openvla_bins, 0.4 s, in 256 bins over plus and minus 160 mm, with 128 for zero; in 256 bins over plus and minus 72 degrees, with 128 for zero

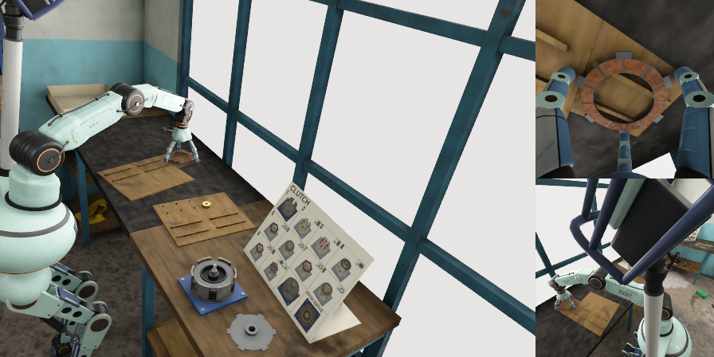R -419 -110 1963, -15 87 47, 67 -26 70, 142, tips 0 -82 146, 72 41 146, -71 41 147. Base. Camera 922, 15 -87 -48

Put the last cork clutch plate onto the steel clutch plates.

128 128 128 128 128 128 231 128 135 129 118 123 130 136 123 130 128 128 128
